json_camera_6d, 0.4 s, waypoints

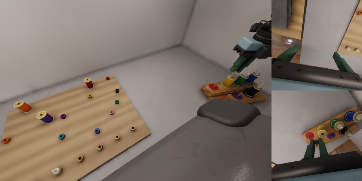R 429 -92 433, -1 64 77, 100 5 -3, 14. L -545 266 89, 0 64 77, 87 -38 32, 110. Base. Head -30 50. Camera 420, 0 -64 -77
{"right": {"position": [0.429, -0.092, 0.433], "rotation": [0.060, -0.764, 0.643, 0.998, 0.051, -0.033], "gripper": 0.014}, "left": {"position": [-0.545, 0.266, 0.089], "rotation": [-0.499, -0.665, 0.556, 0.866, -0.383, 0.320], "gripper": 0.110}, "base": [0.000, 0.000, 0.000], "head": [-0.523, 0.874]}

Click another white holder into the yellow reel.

{"right": {"position": [0.452, -0.084, 0.447], "rotation": [0.064, -0.766, 0.640, 0.998, 0.051, -0.038], "gripper": 0.000}, "left": {"position": [-0.545, 0.266, 0.089], "rotation": [-0.499, -0.665, 0.556, 0.866, -0.383, 0.320], "gripper": 0.110}, "base": [0.000, 0.000, 0.001], "head": [-0.510, 0.871]}
